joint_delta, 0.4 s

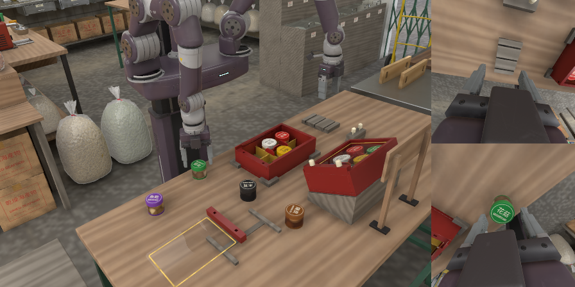R joints -11 32 44 112 -1 -8 37, 301 -142 54, 0 0 -100, -44 -90 0, 74. L joints 45 29 28 102 1 21 -38, 316 446 143, 1 0 -100, 14 -99 0, 74. Torso joints 837. Base. Camera 1206 -576 731, -74 42 -52, 52 85 -7

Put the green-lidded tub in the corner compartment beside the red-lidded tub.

R498504502496500496501500 L500501500499500500501500 B500500500
